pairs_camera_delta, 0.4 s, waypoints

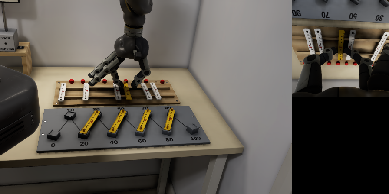R -63 -51 1017, -12 86 50, -97 -1 -22, 23, tips 0 -24 176, 30 125 157, 0 22 178, -30 124 158. Camera 520, 10 -86 -50

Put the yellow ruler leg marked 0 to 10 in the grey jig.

position x=-1 y=+13 z=+8 grip=-1 thumb thumb_x=+0 thumb_y=+0 thumb_z=+0 index index_x=+0 index_y=+0 index_z=+0 middle middle_x=+0 middle_y=+0 middle_z=+0 ring ring_x=+0 ring_y=+1 ring_z=-1
